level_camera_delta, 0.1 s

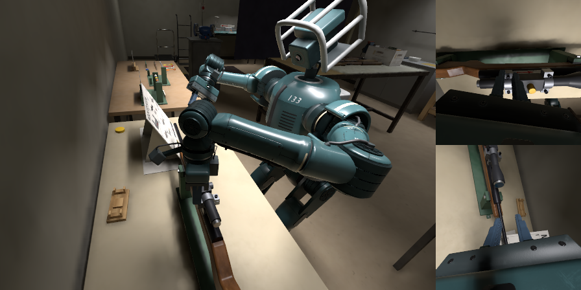R -67 332 707, -31 69 -66, -77 -59 -25, 30. L -25 392 364, 0 100 0, -7 0 100, 16. Base. Camera 629, 4 55 83, 100 -7 0

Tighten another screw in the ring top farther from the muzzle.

R500500500 L501500498500448500506 B500500500
